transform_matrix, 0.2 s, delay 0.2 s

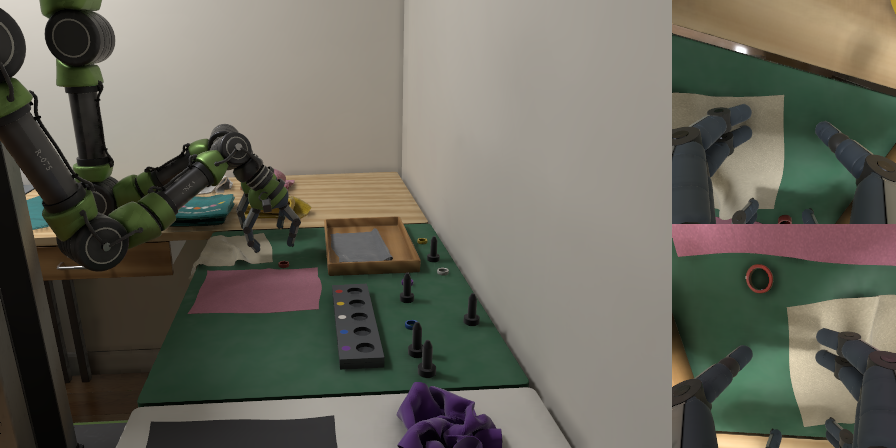R 492 98 34, 4 0 -100, -99 -12 -4, 61, tips 0 -40 145, 12 39 146, -12 38 146. L 461 234 31, 5 1 -100, 98 17 5, 62, tips 0 40 145, 12 -39 147, -12 -39 147. Base. Camera 589 -1149 509, 4 94 -33, 100 -5 -2
right matrix: 0.117 -0.992 0.041 0.492 -0.993 -0.117 0.005 0.098 0.000 -0.041 -0.999 0.034; gripper: 0.061; thumb: 0.000 -0.040 0.145; index: 0.012 0.039 0.146; middle: -0.012 0.038 0.146
left matrix: -0.169 0.984 0.046 0.461 0.986 0.169 0.007 0.234 -0.001 0.047 -0.999 0.031; gripper: 0.062; thumb: 0.000 0.040 0.145; index: 0.012 -0.039 0.147; middle: -0.012 -0.039 0.147
base: 0.000 0.000 0.000

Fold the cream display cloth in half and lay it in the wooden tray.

right matrix: 0.117 -0.992 0.046 0.496 -0.993 -0.117 0.003 0.097 0.002 -0.046 -0.999 0.019; gripper: 0.062; middle: -0.012 0.039 0.146
left matrix: -0.169 0.984 0.049 0.466 0.986 0.169 0.006 0.234 -0.002 0.049 -0.999 0.020; index: 0.012 -0.039 0.146; middle: -0.012 -0.039 0.146
